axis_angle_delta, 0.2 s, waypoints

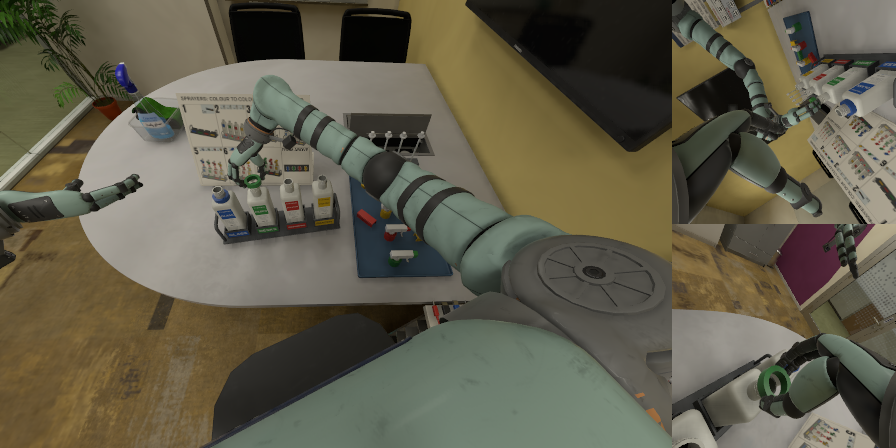R 560 -8 219, 0 0 -100, -9 100 0, 35, tips 13 14 105, 20 62 105, 5 62 105. L 516 225 341, 87 -35 -34, 37 93 0, 81, tips 13 10 103, 18 -89 104, 3 -90 105. Base. Head -24 53. Camera 104 -28 650, 49 -25 -84, -40 -92 4

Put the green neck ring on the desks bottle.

right position: 0.0 0.0 -0.1; rotation: 0.16 -0.98 -0.11 0.2; gripper: 2.1; thumb: 0.0 1.0 -0.1; index: -0.1 -0.4 -0.1; middle: 0.0 -0.6 -0.1
left position: 0.0 0.0 0.0; rotation: 0.22 0.97 -0.09 0.7; thumb: 0.0 0.0 0.0
base: 0.0 0.0 0.0
